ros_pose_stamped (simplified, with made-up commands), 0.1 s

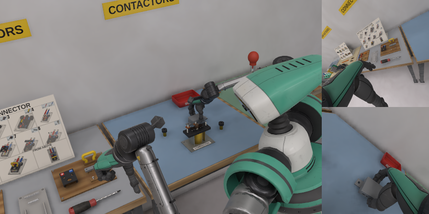R 588 -283 28, 2 0 -100, 90 -44 2, 50, tips 15 14 125, 24 79 125, 6 78 125, -11 43 56, -22 42 51. L 391 445 300, 0 0 -100, -100 0 0, 96, tips 15 12 123, 23 -106 124, 6 -106 125, -10 -40 66, -21 -39 60. Base. Camera -110 856 896, 54 -67 -51, -81 -58 -9
right_pose: {position: {x: 0.5875, y: -0.2829, z: 0.0279}, orientation: {x: 0.849, y: 0.528, z: 0.009, w: 0.005}}
right_gripper: {position: 0.0497}
right_thumb: {thumb_x: 0.0151, thumb_y: 0.0138, thumb_z: 0.1246}
right_index: {index_x: 0.0235, index_y: 0.0785, index_z: 0.1252}
right_middle: {middle_x: 0.0065, middle_y: 0.0784, middle_z: 0.1253}
right_ring: {ring_x: -0.0105, ring_y: 0.0427, ring_z: 0.0559}
right_little: {little_x: -0.0221, little_y: 0.0419, little_z: 0.0509}
left_pose: {position: {x: 0.3905, y: 0.4445, z: 0.3004}, orientation: {x: 0.707, y: -0.707, z: 0.000, w: 0.000}}
left_gripper: {position: 0.0960}
left_thumb: {thumb_x: 0.0151, thumb_y: 0.0123, thumb_z: 0.1230}
left_index: {index_x: 0.0233, index_y: -0.1055, index_z: 0.1243}
left_middle: {middle_x: 0.0059, middle_y: -0.1062, middle_z: 0.1253}
left_ring: {ring_x: -0.0096, ring_y: -0.0401, ring_z: 0.0659}
left_little: {little_x: -0.0214, little_y: -0.0385, little_z: 0.0598}
base: {forward: 0.0000, left: 0.0000, turn_left: 0.000}

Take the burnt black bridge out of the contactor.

right_pose: {position: {x: 0.5876, y: -0.2829, z: 0.0280}, orientation: {x: 0.849, y: 0.528, z: 0.009, w: 0.004}}
right_gripper: {position: 0.0578}
right_thumb: {thumb_x: 0.0152, thumb_y: 0.0098, thumb_z: 0.1246}
right_index: {index_x: 0.0235, index_y: 0.0828, index_z: 0.1251}
right_middle: {middle_x: 0.0065, middle_y: 0.0826, middle_z: 0.1253}
right_ring: {ring_x: -0.0105, ring_y: 0.0417, ring_z: 0.0599}
right_little: {little_x: -0.0221, little_y: 0.0409, little_z: 0.0538}
left_pose: {position: {x: 0.3906, y: 0.4445, z: 0.3003}, orientation: {x: 0.707, y: -0.707, z: 0.000, w: 0.000}}
left_thumb: {thumb_x: 0.0151, thumb_y: 0.0120, thumb_z: 0.1231}
left_index: {index_x: 0.0231, index_y: -0.1057, index_z: 0.1242}
left_ring: {ring_x: -0.0095, ring_y: -0.0403, ring_z: 0.0665}
left_little: {little_x: -0.0206, little_y: -0.0388, little_z: 0.0595}
base: {forward: 0.0002, left: 0.0000, turn_left: 0.000}
